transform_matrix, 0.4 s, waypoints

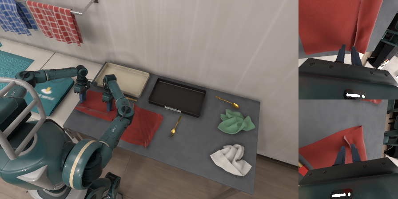R 467 -34 28, -45 -1 -89, -89 1 45, 19. L 468 163 34, -46 0 -89, -89 -1 46, 19. Base. Camera -62 -529 1122, 52 21 -83, 34 -94 -3
right matrix: -0.005 -0.892 -0.453 0.467 -1.000 0.011 -0.010 -0.034 0.014 0.452 -0.892 0.028; gripper: 0.019
left matrix: 0.010 -0.888 -0.460 0.468 -1.000 -0.010 -0.003 0.163 -0.002 0.460 -0.888 0.034; gripper: 0.019
base: 0.000 0.000 0.000

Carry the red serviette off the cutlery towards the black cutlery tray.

right matrix: -0.008 -0.974 -0.227 0.498 -1.000 0.011 -0.011 -0.034 0.013 0.227 -0.974 0.054; gripper: 0.026
left matrix: 0.008 -0.971 -0.240 0.498 -1.000 -0.009 0.000 0.163 -0.002 0.240 -0.971 0.060; gripper: 0.024
